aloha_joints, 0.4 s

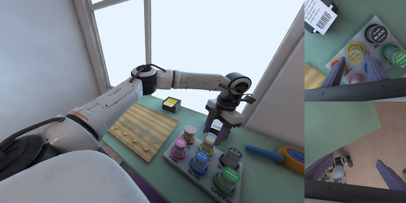R joints 151 78 -119 111 -67 114 -120, 330 -400 273, 0 0 -100, -42 -91 0, 128. L joints 100 21 -98 72 -80 89 20, 547 113 122, 0 0 -100, -51 -86 0, 59. Torso joints 309. Base. Camera 131 66 502, 58 63 -52, 73 -68 0
[1.748, 0.362, -1.712, 1.262, -1.389, 1.552, 0.353, 0.46, 2.630, 1.358, -2.072, 1.943, -1.170, 1.997, -2.091, 1.00, 0.309, 0.000, 0.000, 0.000]

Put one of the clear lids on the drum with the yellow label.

[1.725, 0.364, -1.721, 1.269, -1.405, 1.526, 0.357, 0.58, 2.630, 1.357, -2.072, 1.942, -1.170, 1.996, -2.092, 1.00, 0.309, 0.000, 0.000, 0.000]
